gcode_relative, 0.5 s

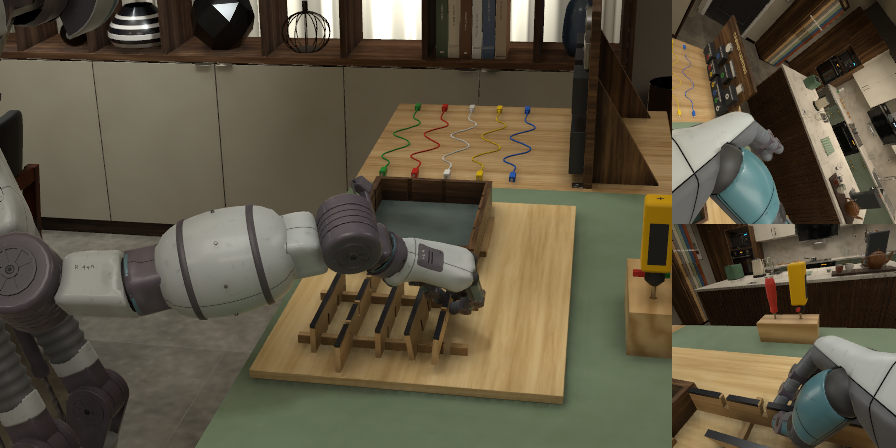R 847 -125 69, -8 62 -78, 99 13 1, 2, tips 22 47 153, 30 70 154, 6 69 154. L 677 141 656, 84 -49 -21, -38 -83 40, 119, tips 21 14 152, 30 -130 154, 6 -130 154. Camera 1195 -1586 807, -31 87 -38, 95 32 -3

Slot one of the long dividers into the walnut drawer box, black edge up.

T1 G91 G1 X-7.4 Y13.3 Z56.6 A0.0 B0.0 C0.0 S0.0
